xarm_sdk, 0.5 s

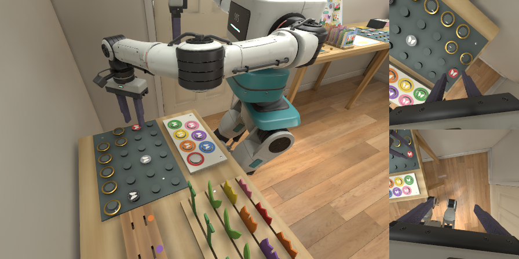R 348 -134 1030, 0 0 -100, 0 -100 0, 128. L 530 138 843, 0 0 -100, 88 -47 0, 47. Base. Camera 398 703 1285, -12 -74 -67, -99 14 2
right.set_servo_cartesian([347.9, -134.4, 1030.3, -179.9, 0.0, 0.0])
right.set_gripper_position(850)
left.set_servo_cartesian([529.8, 138.0, 843.2, -179.9, -0.1, 62.0])
left.set_gripper_position(311)
base.move(0.0, 0.0, 0.0)

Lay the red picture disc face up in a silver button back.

right.set_servo_cartesian([348.0, -134.4, 1030.2, -179.9, 0.0, 0.0])
left.set_servo_cartesian([529.2, 139.5, 825.2, -180.0, -0.2, 62.0])
base.move(-0.1, 0.0, 0.0)
